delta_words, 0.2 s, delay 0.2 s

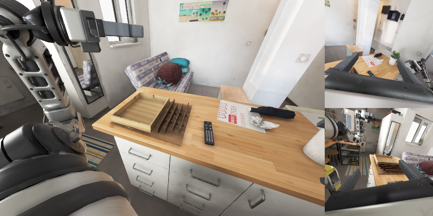R 325 187 129, -82 7 57, 49 -42 76, 110. L -76 -2 329, 91 7 40, 41 -2 -91, 110. Base. Camera 472, 0 56 83, 100 0 0

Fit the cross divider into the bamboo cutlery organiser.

R right 1 down 1 away 3 tipaway 0 L right 1 down 1 away 3 tipaway 0 B588505564
